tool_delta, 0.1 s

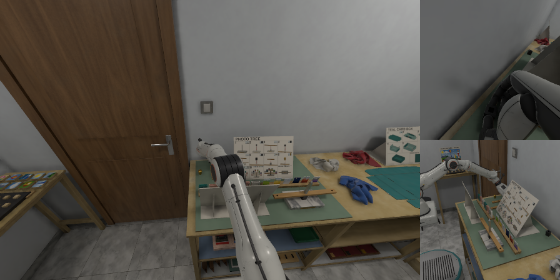R 45 749 865, -13 93 34, 93 0 36, 8, tips 25 44 154, 26 86 156, 9 62 101, -14 57 91, -30 56 81. Base. Camera 775, 0 54 84, 100 0 0

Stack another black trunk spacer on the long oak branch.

R499499468501500498492t501512496i502487495m500500495r500500496l501501497 B500500500
